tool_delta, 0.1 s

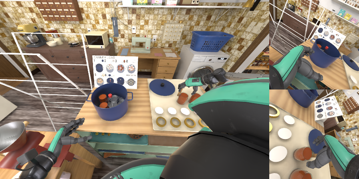R 386 463 477, 10 98 19, -88 0 47, 72, tips 15 3 125, 24 90 126, 6 90 126, -10 40 66, -22 39 60. L -232 426 185, 68 47 56, 63 1 -77, 90, tips 15 6 124, 21 -99 126, 4 -100 125, -12 -100 122, -28 -100 105. Base. Head -32 42. Camera 600, 0 68 73, 100 -1 0

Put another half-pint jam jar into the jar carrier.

R501500509500500500501t500500500i500500500m500500500r500500499l501500500 L500500500t500500500i500500500m500500500r500500500l500500500 B500500500
